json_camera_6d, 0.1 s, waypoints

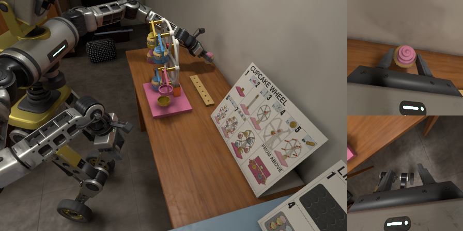R -182 108 792, 21 60 77, 0 79 -61, 64. L 197 -328 1318, 74 38 56, 20 67 -72, 58. Base. Camera 768, 0 -72 -70
{"right": {"position": [-0.182, 0.108, 0.792], "rotation": [0.978, -0.124, -0.167, -0.004, 0.791, -0.611], "gripper": 0.064}, "left": {"position": [0.197, -0.328, 1.318], "rotation": [0.644, -0.639, -0.421, 0.197, 0.670, -0.716], "gripper": 0.058}, "base": [0.000, 0.000, 0.000]}

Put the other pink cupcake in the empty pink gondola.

{"right": {"position": [-0.183, 0.109, 0.791], "rotation": [0.978, -0.124, -0.167, -0.004, 0.792, -0.611], "gripper": 0.064}, "left": {"position": [0.165, -0.381, 1.253], "rotation": [0.642, -0.689, -0.336, 0.205, 0.576, -0.791], "gripper": 0.054}, "base": [0.000, 0.000, 0.000]}
